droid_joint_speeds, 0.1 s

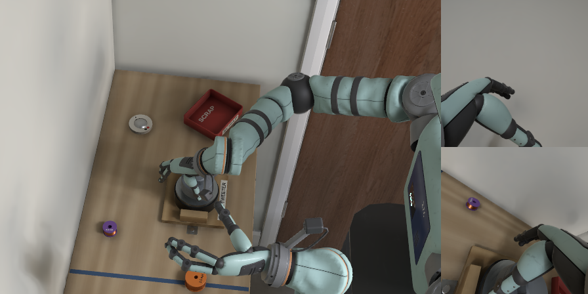R joints 63 35 -51 95 70 -122 125, 568 -128 83, 1 0 -100, 90 -45 1, 81, tips 13 -11 103, 18 88 105, 3 89 105. L joints 58 35 11 128 48 -100 142, 517 250 527, 77 -62 14, -61 -78 -8, 81, tips 13 10 103, 18 -89 104, 3 -89 105. Torso joints 267. Base. Camera 511 819 1423, -1 -63 -78, -99 -8 8

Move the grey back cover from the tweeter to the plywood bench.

[-0.19, 0.25, 0.04, 0.50, 0.39, -0.53, 0.63, 0.00, 0.000, 0.000, 0.000, 0.000, 0.000, 0.000, 0.000, 0.000, 0.000, -0.01, 0.00, 0.01, -0.01, 0.00, 0.03, -0.02, 0.00, 0.000, 0.000, 0.000, 0.000, 0.000, 0.000, 0.000, 0.000, 0.000, 0.000, 0.000, 0.000, 0.00]
